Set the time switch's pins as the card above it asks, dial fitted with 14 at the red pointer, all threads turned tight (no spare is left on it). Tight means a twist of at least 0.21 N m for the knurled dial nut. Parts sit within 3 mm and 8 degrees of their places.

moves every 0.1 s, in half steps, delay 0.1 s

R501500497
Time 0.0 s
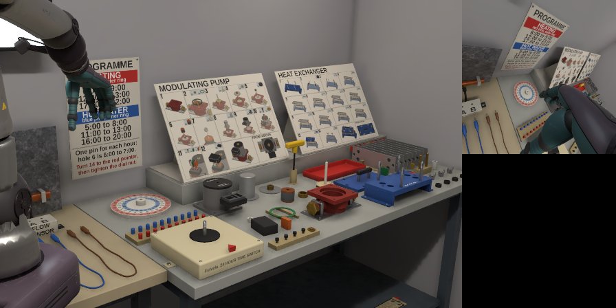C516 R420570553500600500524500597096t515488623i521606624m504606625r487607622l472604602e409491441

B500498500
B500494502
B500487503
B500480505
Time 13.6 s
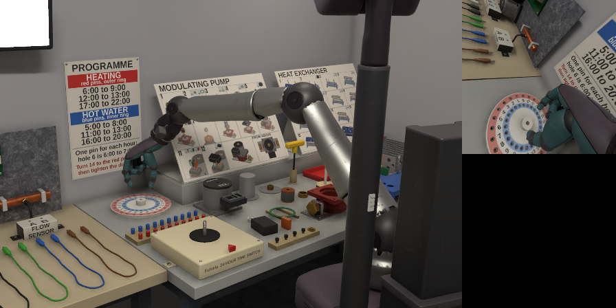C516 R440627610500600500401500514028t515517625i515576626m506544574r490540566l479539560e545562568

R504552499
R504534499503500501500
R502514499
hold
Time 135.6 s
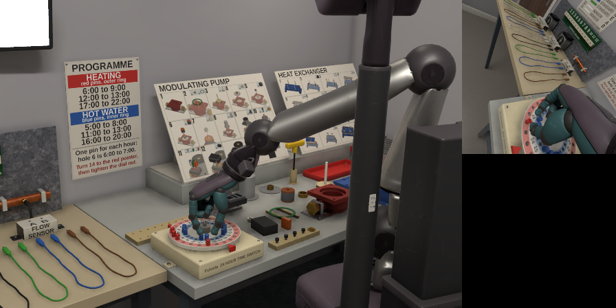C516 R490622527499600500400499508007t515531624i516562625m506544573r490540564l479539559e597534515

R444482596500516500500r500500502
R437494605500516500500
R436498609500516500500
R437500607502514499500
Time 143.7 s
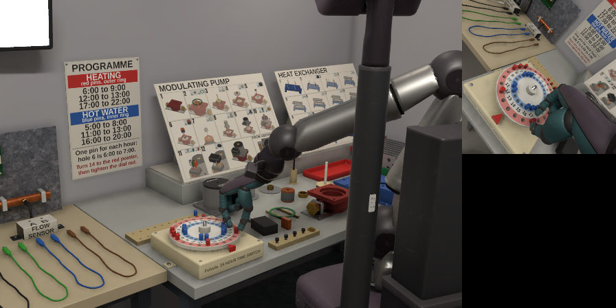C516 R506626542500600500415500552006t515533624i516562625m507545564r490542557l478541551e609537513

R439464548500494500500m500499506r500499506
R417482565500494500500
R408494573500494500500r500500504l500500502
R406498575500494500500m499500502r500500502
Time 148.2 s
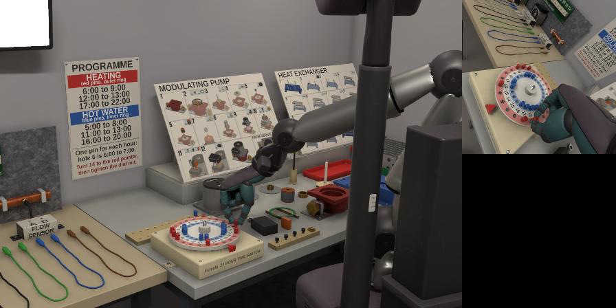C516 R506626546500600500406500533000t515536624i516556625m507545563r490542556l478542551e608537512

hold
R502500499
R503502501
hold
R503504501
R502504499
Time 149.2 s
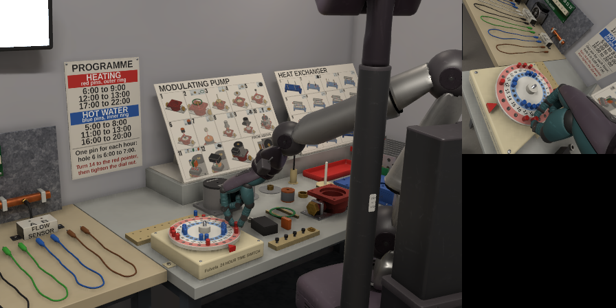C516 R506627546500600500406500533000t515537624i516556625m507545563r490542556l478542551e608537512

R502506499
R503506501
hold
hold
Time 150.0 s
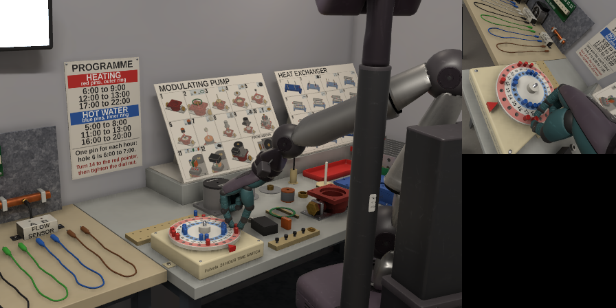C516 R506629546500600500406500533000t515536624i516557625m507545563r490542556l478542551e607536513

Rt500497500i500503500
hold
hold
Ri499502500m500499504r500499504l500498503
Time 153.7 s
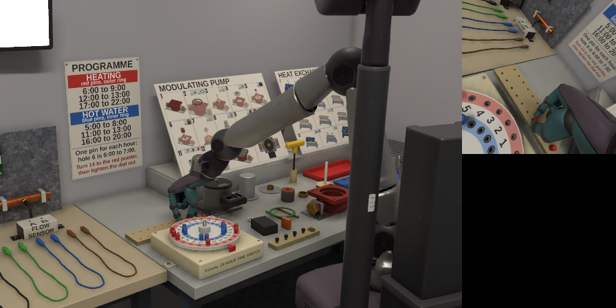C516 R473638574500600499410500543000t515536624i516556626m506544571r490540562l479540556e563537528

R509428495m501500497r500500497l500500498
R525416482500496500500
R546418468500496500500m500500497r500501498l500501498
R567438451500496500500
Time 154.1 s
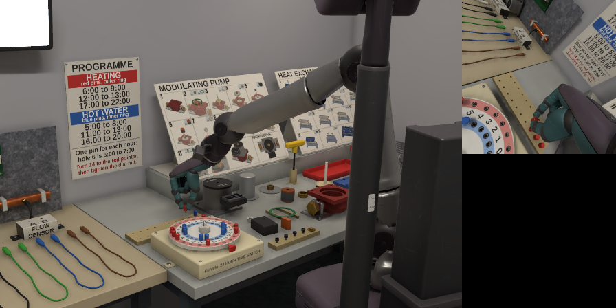C516 R474628573500600500409500542000t515536624i516556626m507544567r491540559l479540553e569536525

R585464441500496500500m500500497r499501498l500501498
R595486433500496500500
R598496430500494500500
R594504431m500501498r500502499
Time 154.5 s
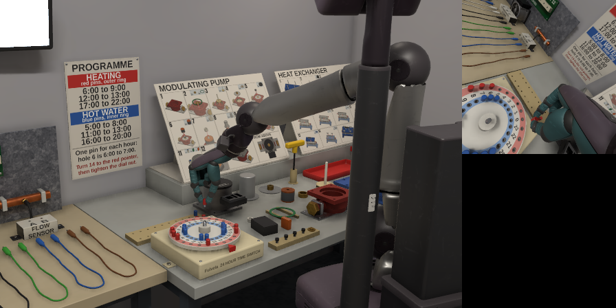C516 R489620562499600500408499540000t515536624i517556626m507544564r490541557l478541551e586534519

R588510438500496500500
R567524451499496498500e573512484
R548534467499496498500
R523532483
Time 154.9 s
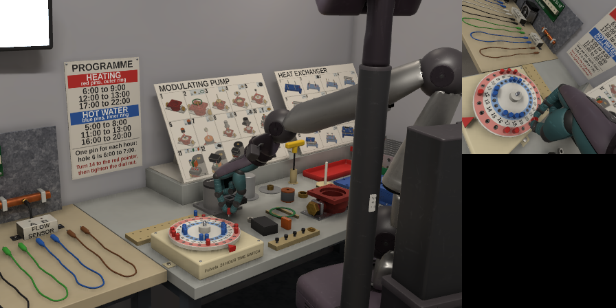C516 R503622552499600500407499538000t515536624i517556626m507545562r490543556l478541551e604536513

R511524494500498500500
hold
hold
hold
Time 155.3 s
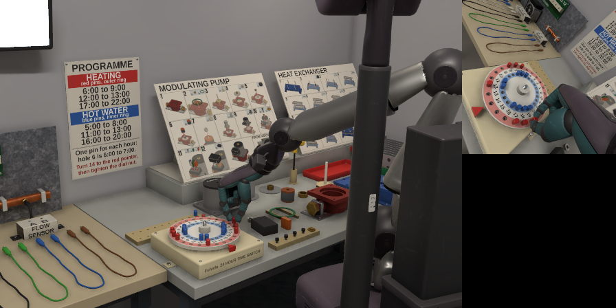C516 R505626551499600500407499536000t515536624i517556626m507545562r490543556l478541551e605536513

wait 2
R500500500
R500502500
R500504500
R501504502
R503504501t502511496l500501500
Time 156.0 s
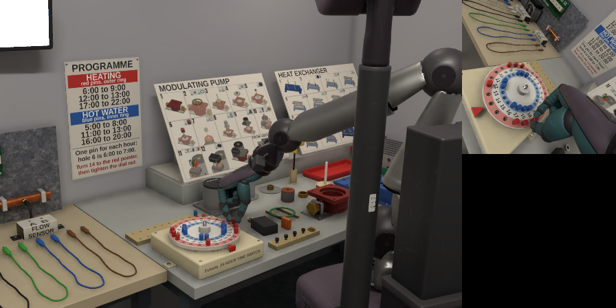C516 R504627551499600500407499536000t515536624i517556626m507545562r490543556l478541551e605536514

R503504501
R502506499
R502506499
R502508499
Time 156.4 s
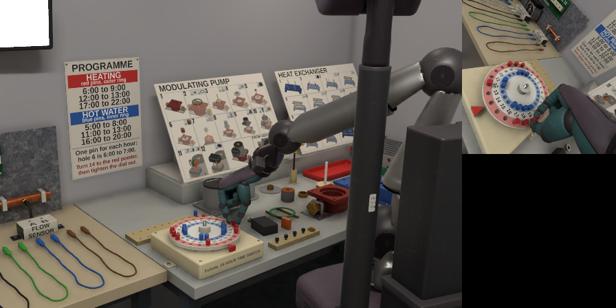C516 R504628551499600500407499536000t516536624i516556626m507545562r490543556l478542551e604536514

hold
hold
hold
hold
hold
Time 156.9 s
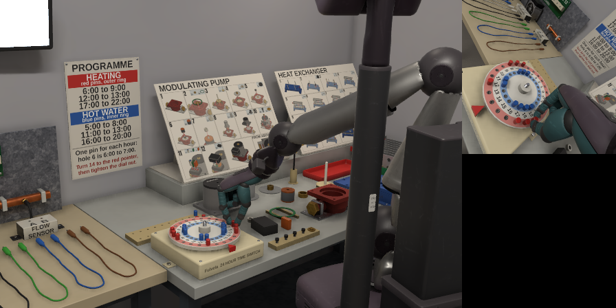C516 R505628551499600500407499536000t516536624i516556626m507545562r490543556l478542551e604536514

Rt501505499i501494498
Rt500499500i500499500
Rt500498500i500502500
Rt500496500i500504500
Ri499505500
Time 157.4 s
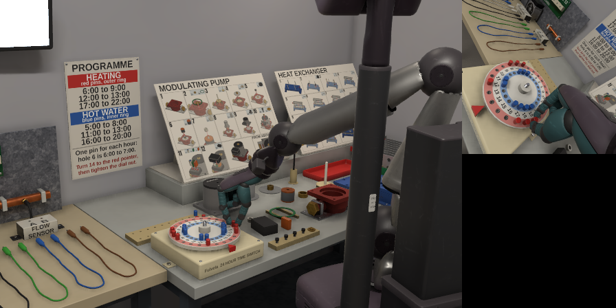C516 R505628551499600500407499536002t516534624i516557626m507545562r490543556l478542551e604536514

Ri499505500m500500501
Rt499500500m500500502r500498503l500500503
Rm500498507r500498506l501498505
R500492500m499498508r500499504l501497506
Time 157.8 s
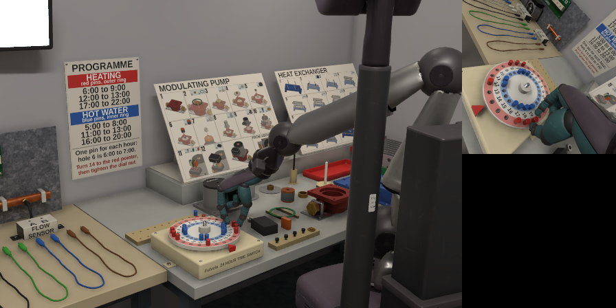C516 R505629551499600500407499536008t516531624i516562626m507545563r490542557l478542552e604536514

R500478500m499500505r500500502l500499503
R490464512500502500500t500499500m500501504r500500502l500500502
R473456529500504500500m500500502l500500502
R446462554500506500500m500499503r500500502
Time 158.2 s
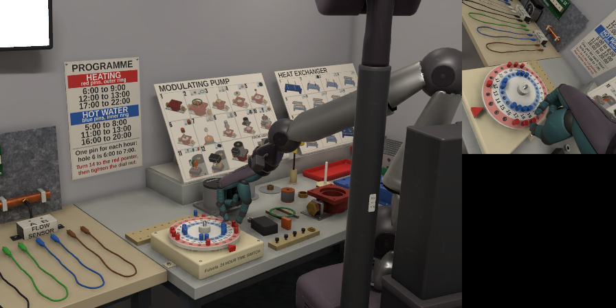C516 R504627551499600500407499536007t515532624i516563626m506544570r490541561l478540557e605536514

R422476576500508500500m500500502r500500502
R406492592499508498500r500500502l501500501
R400502599500508500500r500500502
R410524591500508500500
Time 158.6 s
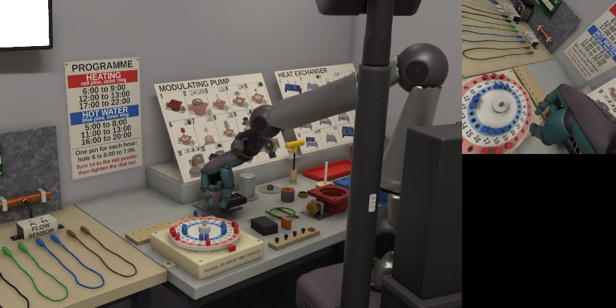C516 R492621562500600500408500540008t515531624i516563626m506544574r490541564l478540559e591534517

R427556574503508501500
R452580550503508501500
R476586526501508502500l500499500
R493570509501506502500
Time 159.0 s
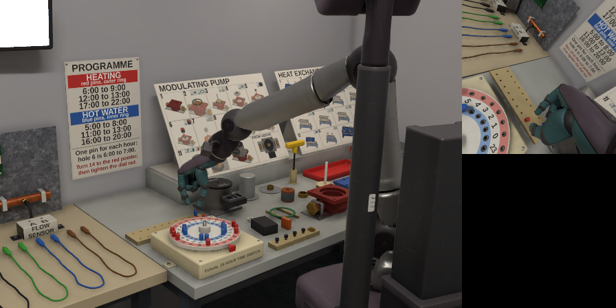C516 R478629576501600500410501544008t515531624i516563626m506544574r490541565l479540559e570535524

R500546500
R503524497500502500500
hold
R502502499
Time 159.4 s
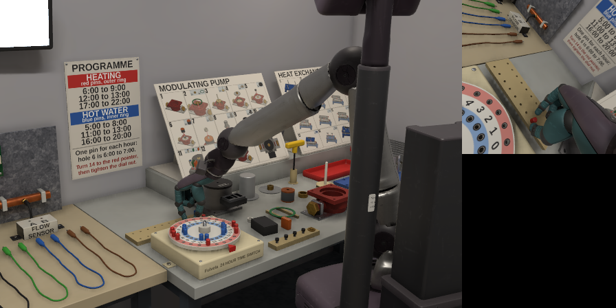C516 R477638577500600500412500547008t515531624i516563626m506544574r490541565l479539559e564537527

hold
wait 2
R503496497
hold
R503496497
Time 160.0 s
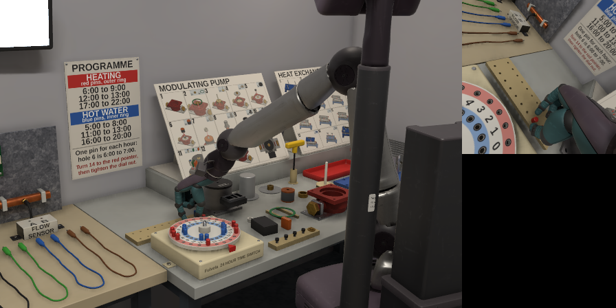C516 R477639577501600500412501547008t515531624i516563626m506544574r490541565l479539559e564537527

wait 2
Rt500505500i500493499
hold
Ri500494500
Rt500504500i500496500
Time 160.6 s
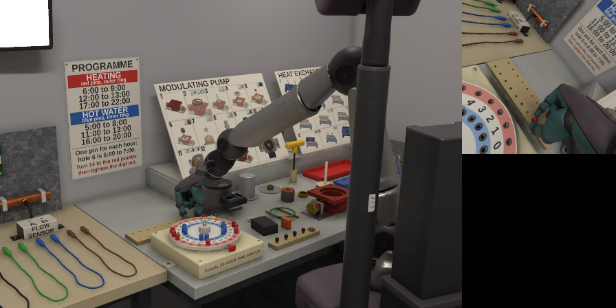C516 R477639577501600500412501547002t515534624i516558625m506544574r490541565l479539559e564537527

R502498499t501503499i501497499
Rt501507498i501493497m500500498r500500498l500501498
Rt501511496i502490495m500500497r500500497l501500497
Rm500500497l501501497
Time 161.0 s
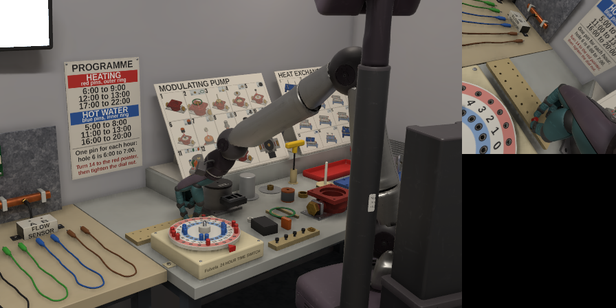C516 R477638577501600500412501547000t515535624i516557625m506544573r490541565l479539559e564537527

R502490499t501511496i502490496m500500497r500500497l501501497
R502478499m500500497r500500497
R504454499501496502500t501510497m500500497l500500498
R507432497501490502500i501489497m500500497r500500497l500500498
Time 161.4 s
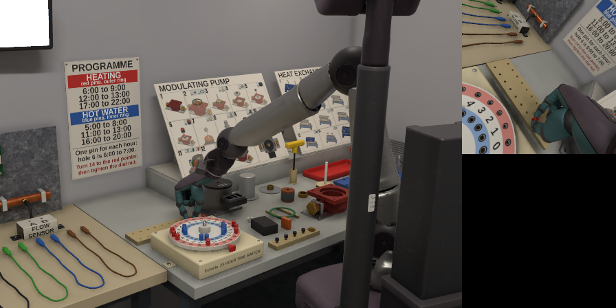C516 R477638577501600500412501547000t515536624i517556625m506544570r490541561l479540555e565537527

R520418486500482500500
R541414466500478500500m500500497r500501497l500501498
R563430445500478500500
R584456426500478500500m500500497l500501498
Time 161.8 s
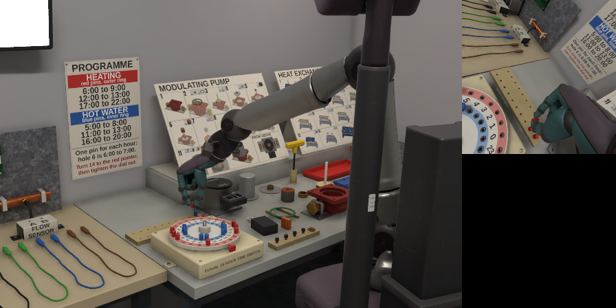C516 R480625575500600500408500540000t515536624i516556625m507544566r490541558l479540553e573535524

R592484419500478500500m500501498r499501499
R593500418500478500500
R580514430500478500500
R560528448500478500500
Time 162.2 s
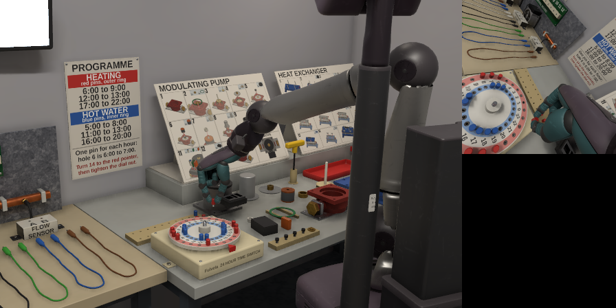C516 R492620564500600501404500529000t515536624i516556625m507545563r490542556l478541551e592534516

R538536469497482499500
R519530487
R507518497
R502508499500498500500
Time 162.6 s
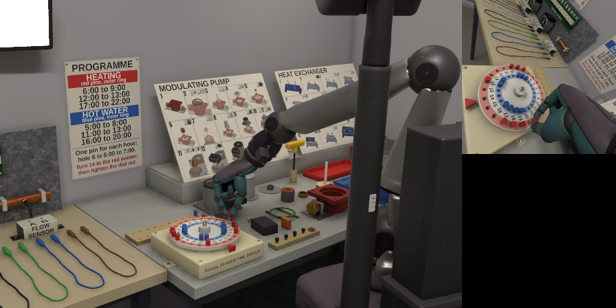C516 R502625555500600500401500517000t515536624i516556625m507545563r490542556l478541551e598535514

hold
hold
R503498501
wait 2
R502500499
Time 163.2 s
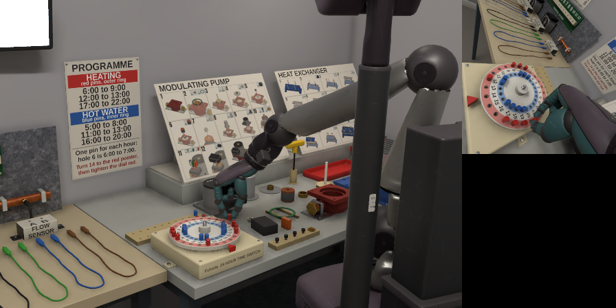C516 R502626555500600500401500516000t515536624i516556625m507545563r490542556l478541551e598535514

R501502497
R501504497
R502506499
R502506499
R502506499
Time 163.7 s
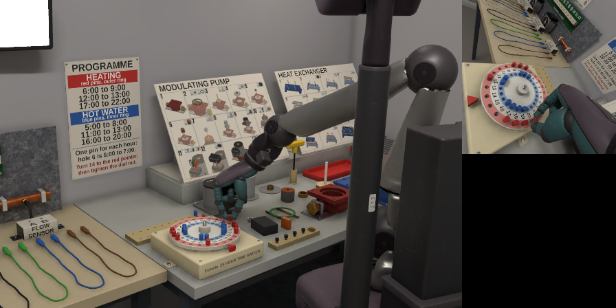C516 R502626555500600500401500516000t515536624i516556625m507545563r490542556l478541551e598535514

R502506499
R503506501
R503506501
hold
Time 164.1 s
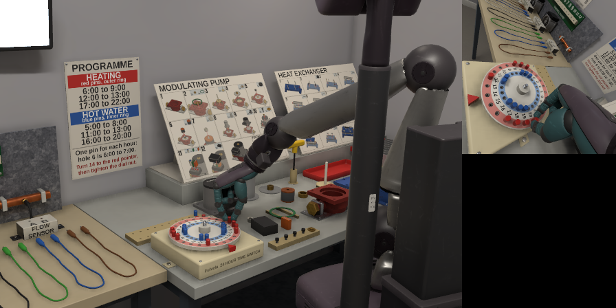C516 R502628555500600500401500516000t515536624i516556625m507545563r490542556l478541551e597534515

R502502499
hold
hold
Rt501505498i501495498
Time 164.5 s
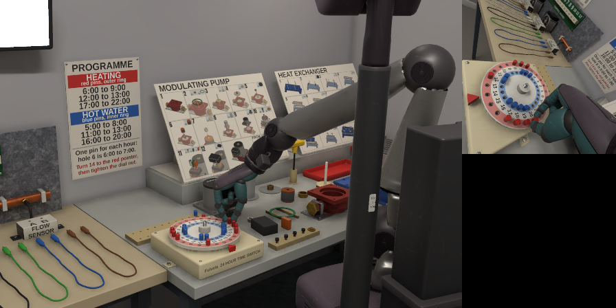C516 R502628555500600500401500516000t515536624i516556625m507545563r490542556l478541551e597534515

Rt501500500i500499500
Rt500498500i500502500
Rt500496500i500504500
hold
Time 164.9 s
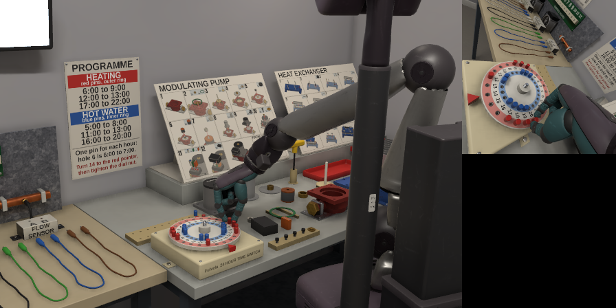C516 R502628555500600500401500516002t515534624i516557626m507545563r490542556l478541551e597534515

Ri499504500m500500501
Ri499503500m500501503r500498503l501498502
Rm500499506r500498506l500498505
R502492499m500497506r500499505l500499504
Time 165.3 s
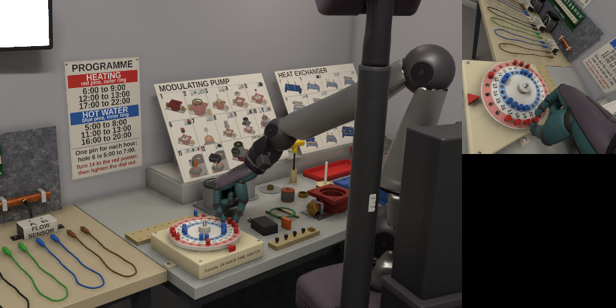C516 R502628555500600500401500516007t515531624i515561625m507545564r490541557l479541551e597534515

R502478499m500499506r500500503l500500503
R493464511500506500500m499500505r500500502
R479456529500514500500m499500502r500500502l500500502
R458462554500520500500m500500502r500500502
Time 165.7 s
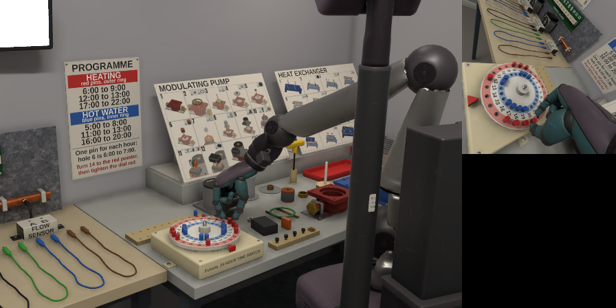C516 R502626555500600500401500516007t515531624i515562625m507544572r490540562l478540556e598535514

R439476576500524500500r500500502l501500502
R427494591500524500500r500500502l501500502
R422508600500526500500r500500502
R431530590501524502500
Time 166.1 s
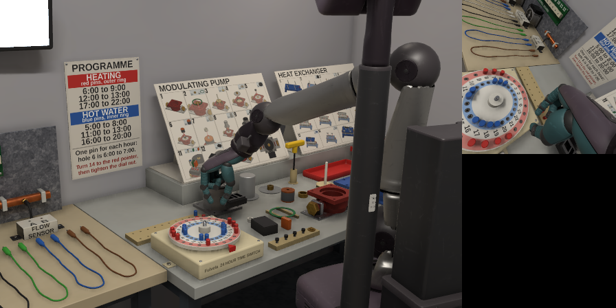C516 R493621566500600500404500529007t515531624i515562625m507544574r490540565l479539558e588534518

R445558571501526502500e403512536
R467578544501526502500
R484582521503526501500
R498566505503520501500
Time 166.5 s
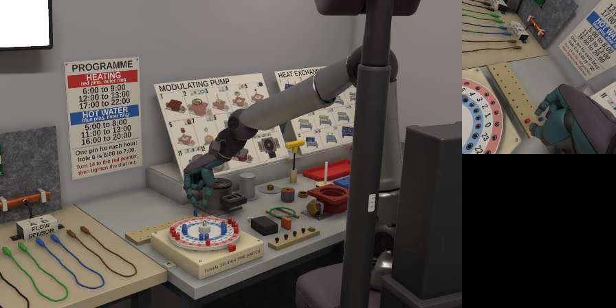C516 R482629580500600499410500543007t515531624i515562625m507544574r490540566l479539559e571535525

R503542501
R502522499
R502508499500502500500
hold
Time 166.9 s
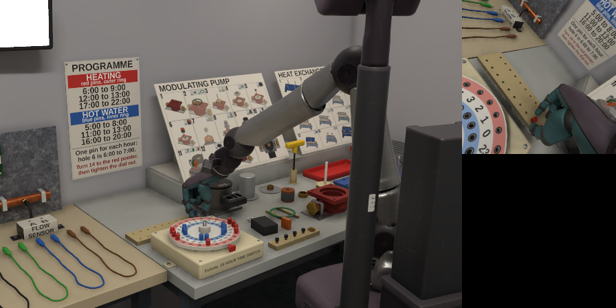C516 R481638581500600500414500551007t515531624i515562625m507544574r490540566l479539559e565537526

hold
hold
Rt500504500i500495500
hold
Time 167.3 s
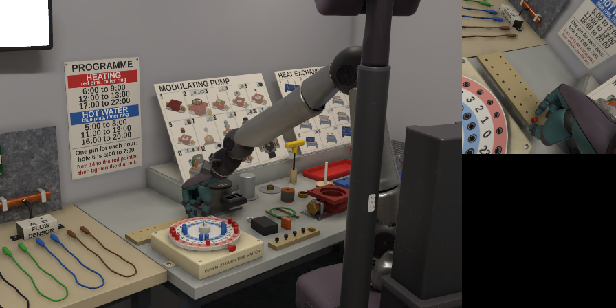C516 R481639580500600500414500551007t515531624i515562625m507544574r490540566l479539559e565537526

Ri501495500
Rt500503500i501495500
Rt500501500
Rt500503499i500496498r500500499
